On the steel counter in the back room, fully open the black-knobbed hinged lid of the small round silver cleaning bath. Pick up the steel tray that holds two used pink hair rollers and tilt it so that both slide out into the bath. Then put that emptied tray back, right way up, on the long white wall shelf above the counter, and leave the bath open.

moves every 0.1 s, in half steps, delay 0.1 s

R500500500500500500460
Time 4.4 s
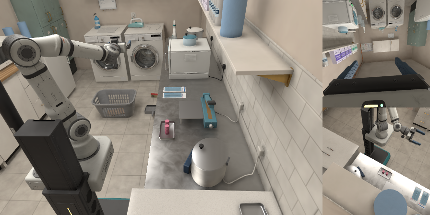C535 R434594555503506600400501503110e373559432

R511506497498504499460
R529516491494510498460
R550528482488518497460
R569540473485524494460
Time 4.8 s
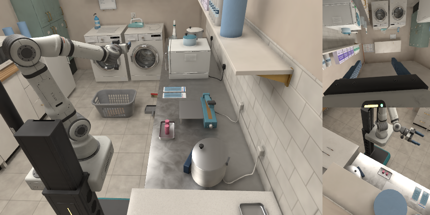C535 R438597554507509599400502507085e373559432

R581548467481530493468
R588554463479532494500
R589556459476532496500
R588556455476530496500
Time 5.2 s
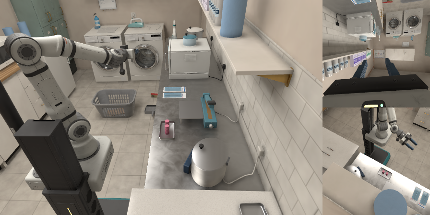C535 R454606547527521594404508526049e373558435

R587558451474530495500
R586560448472530495500
R583560445472530497500
R581560443471530499500
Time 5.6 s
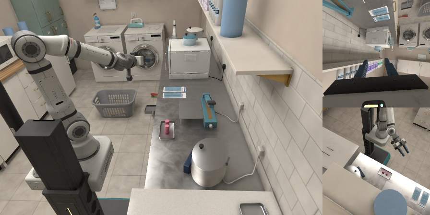C535 R472618537546536581411518542048e376558439

R578562438471530499500
R575564435471528501500
R572564432471528501500
R570562430470526503500
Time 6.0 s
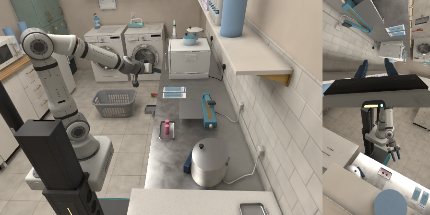C535 R487631525560550563421527554048e382557444

R565562426468526502500
R562562423468524502500
R556564420468524504500
R552562419467524506500
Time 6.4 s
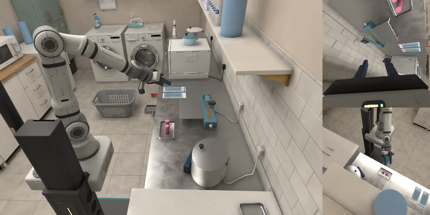C535 R500644510568562540430538560048e390557448

R549562416467524508500
R545562415467522508500
R539562413467522508500
R536558410468522510500
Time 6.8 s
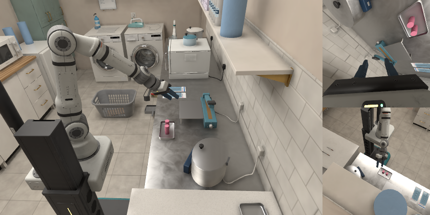C535 R510657492568572514437548561048e401558453

R530558409468520510500
R526558408468520512500
R522558407468520512500
R520556408467520514500
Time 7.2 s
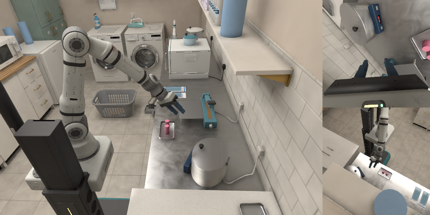C535 R516669474563577488441557558048e413561456

R515554411468518512500
R512548416472516513500
R506538429476514512500
R504528447481510509500
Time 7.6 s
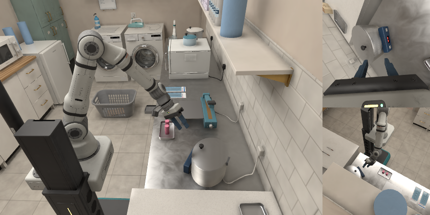C535 R519680456552578465442562553048e425565458

R500518467488506505500
hold
hold
hold
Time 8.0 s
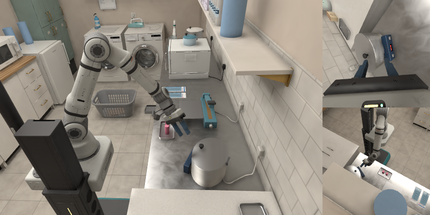C535 R519683450548577458442564550048e431568458

hold
R517516492
R531534483
R543552476
R543554476
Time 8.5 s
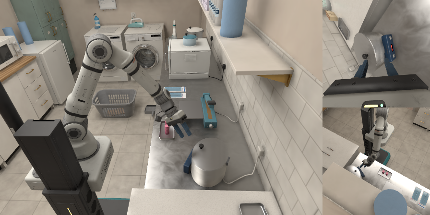C535 R522686449548577458442564550048e435570458

R537548477
R530538479
R523522483
R516506486498498499500
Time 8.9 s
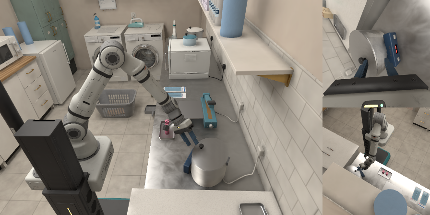C535 R530696444548577458442564550048e445577458

R513482489494498498500
R513460489490498497500
R522442485486498498500
R528430480482498497500
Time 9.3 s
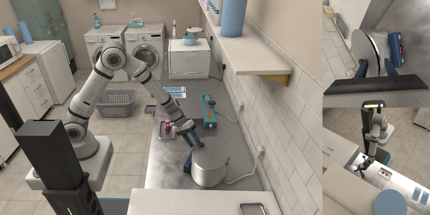C535 R533693442549575456442566547048e446577457

R538428475482494497500
R543434472482492497500
R538450473486494498500
R530468479490496499500
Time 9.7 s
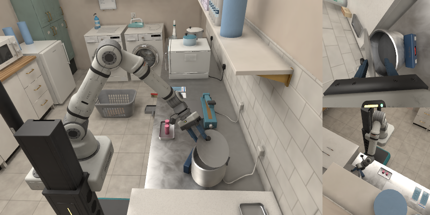C535 R539680437552568449442572537048e443574456

R518486488
R508496494498498499500
hold
hold
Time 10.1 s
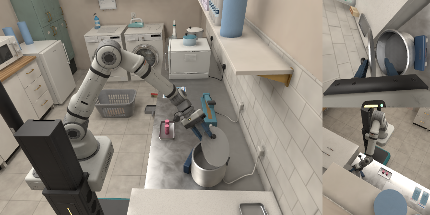C535 R543675435554566447441574533048e443574455

R507492496501500502473
R517482492501500504500
R522474487502500507500
R524472488504498509500
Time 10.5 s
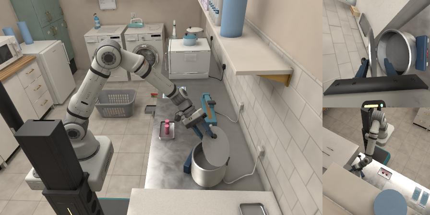C535 R545673434553566447441574533041e443574454

R528466487503496511500
R530460487503496511500
R537454485501494511500
R544452481501494511500
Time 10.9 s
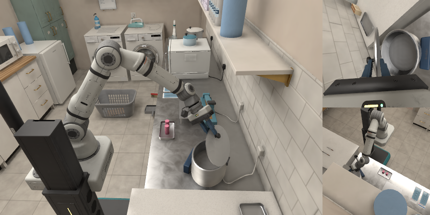C535 R550667431549571450435568533021e443574452

R552458474501492511500
R557468472501490511500
R562476467502490509500
R564484467504490509500
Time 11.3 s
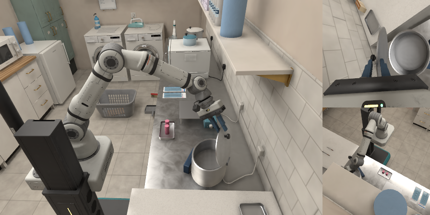C535 R560658426546575453428563530021e447577449

R562492467504492507500
R560498468504492507500
R548502473503492505500
R534504482501494502500
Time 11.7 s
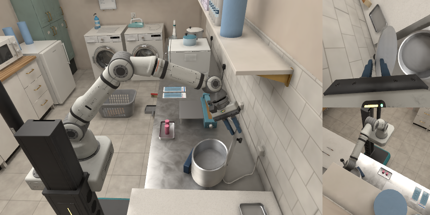C535 R573656420544579458423557527021e457585445

R517502492
R505500497500500500500
hold
R500500500
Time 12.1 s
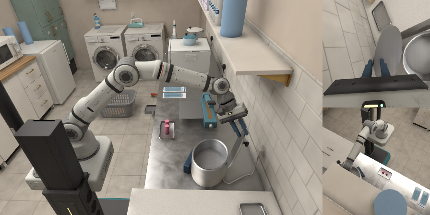C535 R577657417544580460421556526021e460589444

hold
R495492505500500500511
R487480511
R469472525500498500500
R446474542498496499500
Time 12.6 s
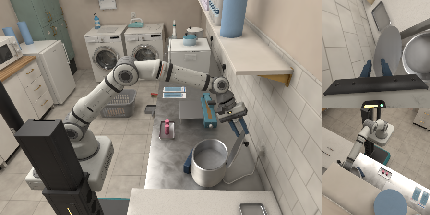C535 R576655418544580460421556526032e459588444

R429488558494490500500
R425506571489482503500
R430526579484474504500
R436540585482468506500
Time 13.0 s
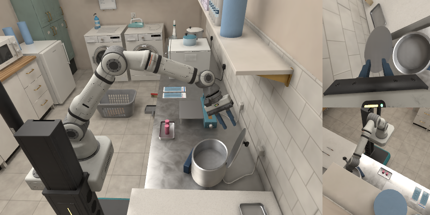C535 R564653429546579460419556518032e448578449

R438546585480464505500
R440546586480464505500
R440548586480466505500
R440546586482466506500
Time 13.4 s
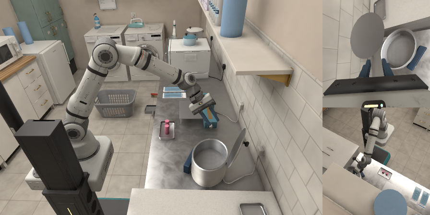C535 R551661446554575461417554490032e439572455

R440548586480464505500
R440546586481464503500
R440548586481464503500
R440548586480466505500
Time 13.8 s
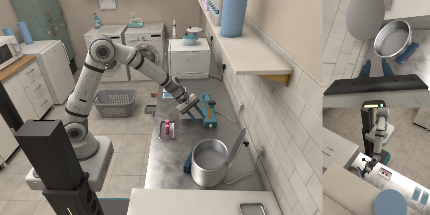C535 R539671464561571465421549462032e434570462

R440548586480466505500
R440548586480466505500
R440546586480464505500
R440546586480464505500
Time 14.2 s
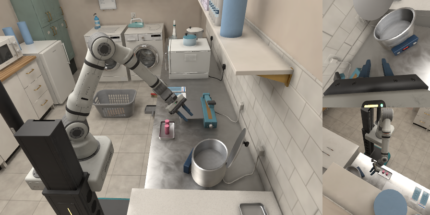C535 R526681481567568470432539438032e432571470

R440548588480464505500
R440550588480464505500
R440548588480464505500
R440548588482466506500
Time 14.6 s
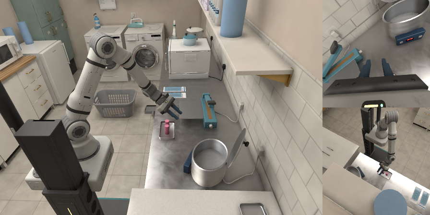C535 R514690499571567478449527418032e431574480

R438548587481466503500
R438548585481464503500
R441546584480464505500
R444542578482468506500
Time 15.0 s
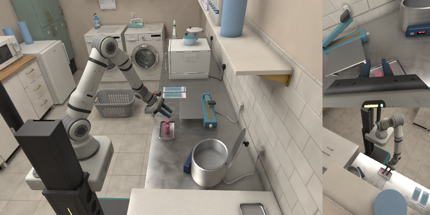C535 R501700517574566486471513405032e429579493

R453536568484472504500
R463530552489478503500
R477518533493486502500
R490508516
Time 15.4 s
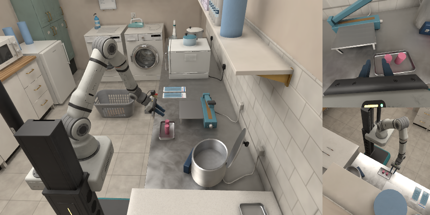C535 R492708531574567493490501401032e426584502

hold
hold
hold
hold
R511516499
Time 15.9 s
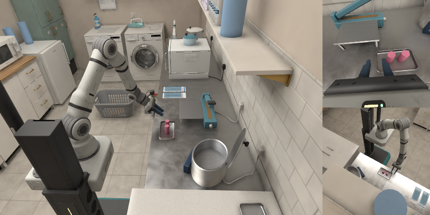C535 R490709533574567494493500400032e425585504

R521532499
R533550500
R534554503500498500500
R531556502
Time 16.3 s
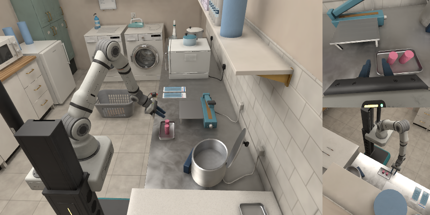C535 R494715533574567494492500400032e430589506

R520552501
R510544501
R504530499
R502516501
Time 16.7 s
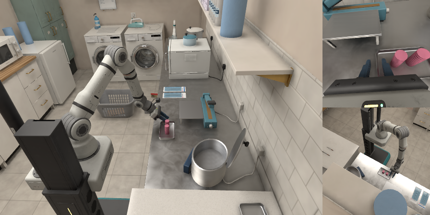C535 R499725533574567495493500400032e436598511

hold
hold
hold
R499500498500500500468
hold
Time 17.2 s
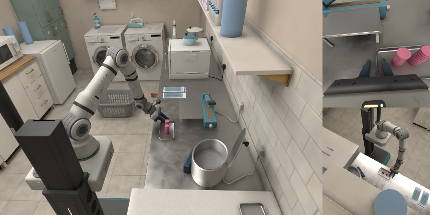C535 R499728533574567495493500400032e437600512

hold
hold
hold
hold
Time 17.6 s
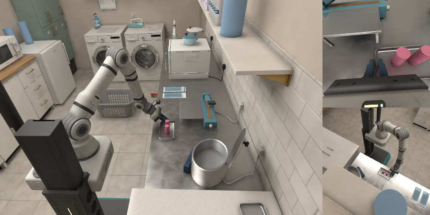C535 R499728533574567495493500400009e437600512

hold
hold
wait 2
R500494500
R500480500e500482500
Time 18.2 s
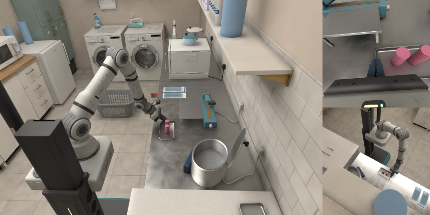C535 R499728533574567495493500400002e437600512

R500464500e500464500
R500454500e500454500
R500456500e500456500
R500464500e501464502
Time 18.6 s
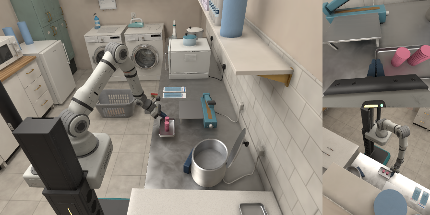C535 R499720533574567495493500400002e437594511

hold
hold
hold
hold
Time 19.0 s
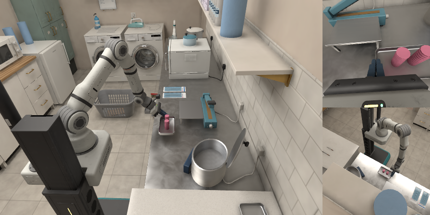C535 R499717533574567495493500400002e437590512

hold
hold
R505484487
R513468474
R523452459500502500500
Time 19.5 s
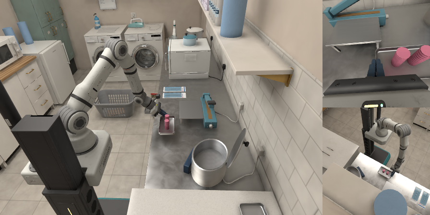C535 R499716533574567495493500400002e437589511

R532442450500504500500
R539434438500504500500
R545428431501504498500
R552428427501504498500
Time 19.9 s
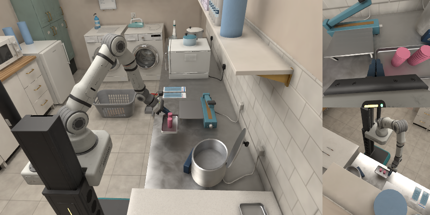C535 R505705523574567494492500400002e438579500

R559432426502504499500
R565440426502504501500
R571446428504504499500
R578456430504504499500
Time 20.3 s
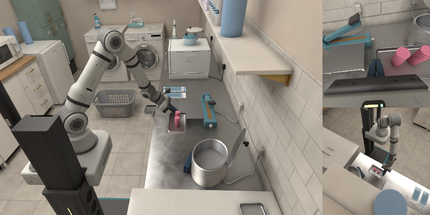C535 R517692508574567494489502401002e438570485

R586466432506504500500
R591480435509504498500
R595492438509504498500
R596500442509502498500
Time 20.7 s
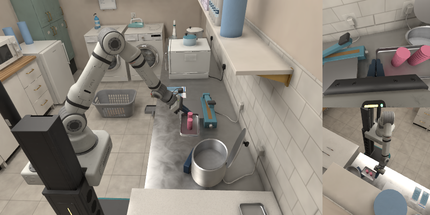C535 R534685494574567495487508401002e443568474

R595498444511502499500
R582496449513502497500
R563490457518502496500
R534486472520502495500
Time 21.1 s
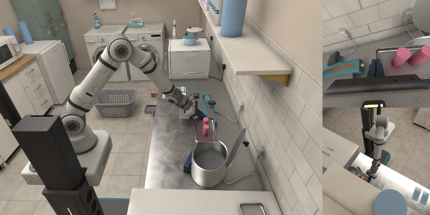C535 R553684482575567499485515402002e452573466

R512482485520500495500
R498480491519500497500
R496478491521500497500
R497476489521500497500
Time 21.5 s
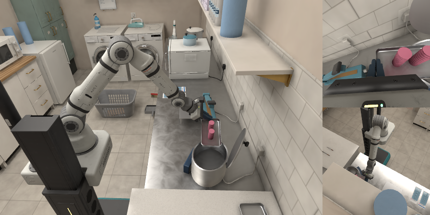C535 R557681478577564508485529406002e453573460

R497476487521500497500
R497476487522500495500
R497476487522500495500
R498476485521500497500
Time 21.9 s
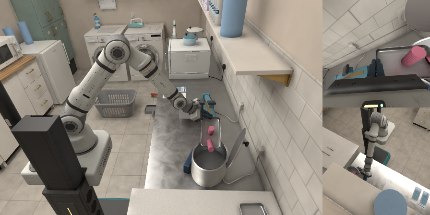C535 R557676475578560517486544411002e451570456

R498474483523500498500
R495472478526500494500
R494470474530500496500
R494472474528500497500
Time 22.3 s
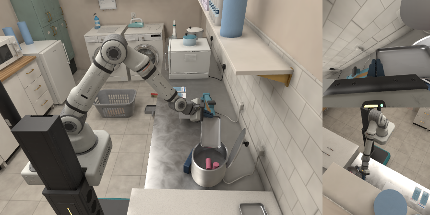C535 R556671472580554527487558420002e449568451

R496476476526498496500
R497484481519500497500
R497488487513500497500
R500492494
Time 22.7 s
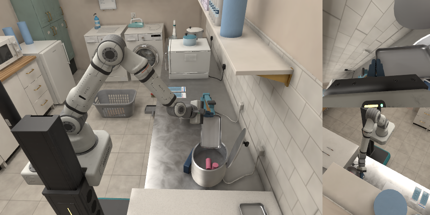C535 R555667467581546536489572432002e448568446

hold
R500500500500500500500
R500500500
hold
R498486501498500499500
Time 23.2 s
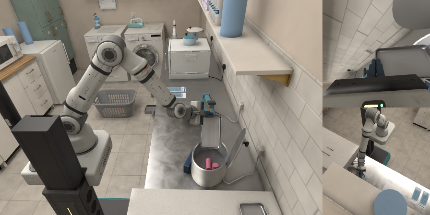C535 R555666466581545538490574434002e448568445

R493466504492500500500
R487440509481500501500
R484422514471500499500
R481410518464502497500
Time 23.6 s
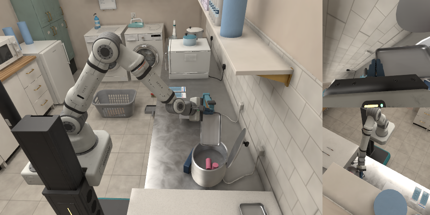C535 R554660467581547535489570429002e443564446

R476402519461502498500
R472396521461500500500
R471392523463500501500
R471392523465500501500
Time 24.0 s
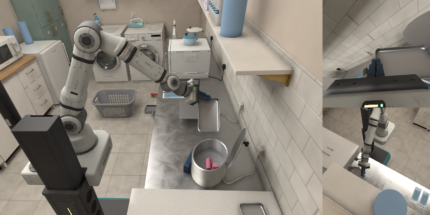C535 R550640471582554521490550414002e426554450

R473392524468500502500
R475392523472498505500
R479390524473496507500
R484388521475496508500
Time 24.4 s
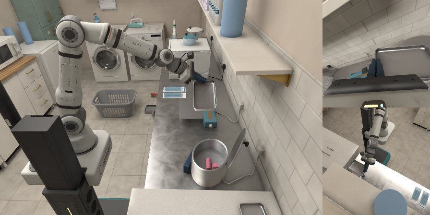C535 R544618475581559508489529405002e412550452

R489386518479496509500
R496386515481496508500
R505386514483496508500
R522390510484496506500
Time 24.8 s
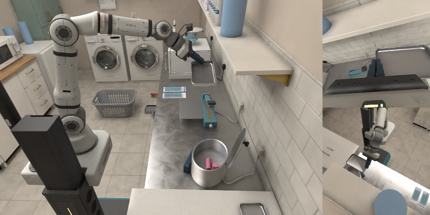C535 R541595479577564501491513401002e407548452

R546398508484498504500
R571422504487498503500
R597452503491500502500
R614480501494500498500
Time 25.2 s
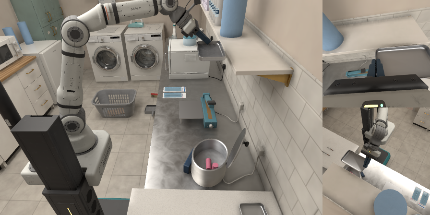C535 R549575481574567496492502400002e418552456

R620500498
R615514497
R602520496
R577528498
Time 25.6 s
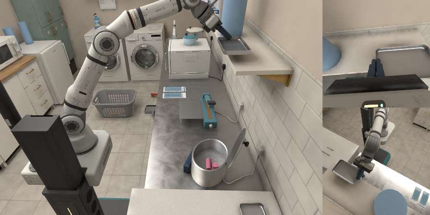C535 R571574481573568495493500400002e443565461

R544534499
R515532500
R501522498
R498514499
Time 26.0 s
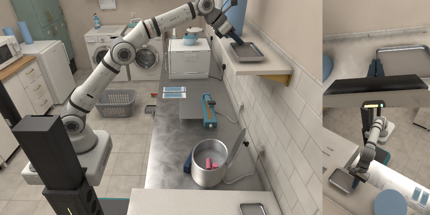C535 R582581481574567494493500400002e454574463

R502508501
hold
hold
R500508500
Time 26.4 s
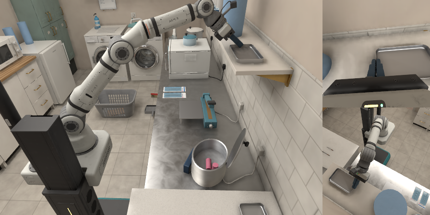C535 R582582481574567494493500400002e453574463

R500512500
R500514500
hold
hold
